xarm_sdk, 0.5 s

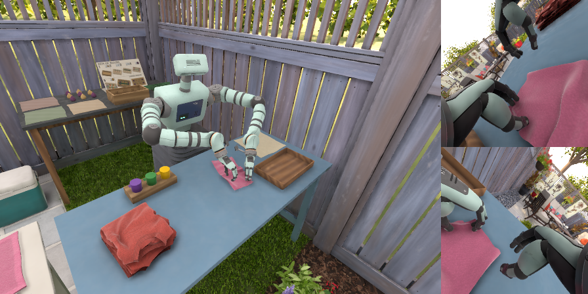R 627 -89 72, 5 7 -100, 100 -2 5, 34, tips 12 16 104, 18 63 105, 3 62 105. L 639 25 18, 11 -18 -98, -76 62 -20, 33, tips 13 -17 104, 18 -62 105, 3 -62 105. Base. Camera 1219 -703 775, -63 57 -53, 65 76 4
right.set_servo_cartesian([627.2, -88.6, 72.2, 177.3, -4.0, 89.3])
right.set_gripper_position(355)
right.move_thumb(12.4, 16.3, 104.1)
right.move_index(17.8, 62.8, 105.3)
right.move_middle(3.2, 62.4, 104.9)
left.set_servo_cartesian([639.3, 24.7, 18.2, -168.6, -3.7, -130.1])
left.set_gripper_position(347)
left.move_thumb(12.7, -16.7, 104.2)
left.move_index(17.9, -62.3, 105.2)
left.move_middle(3.3, -62.0, 105.1)
base.move(0.0, 0.0, 0.0)

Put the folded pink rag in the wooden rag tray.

right.set_servo_cartesian([627.6, -88.8, 72.1, 177.3, -4.0, 89.3])
right.set_gripper_position(356)
right.move_thumb(12.7, 16.6, 104.0)
right.move_index(17.9, 63.3, 105.2)
right.move_middle(2.7, 61.8, 105.5)
left.set_servo_cartesian([656.2, 16.2, 16.9, -168.5, -3.8, -130.1])
left.set_gripper_position(361)
left.move_thumb(13.1, -14.8, 105.2)
left.move_index(17.9, -62.5, 105.2)
left.move_middle(3.3, -61.9, 105.1)
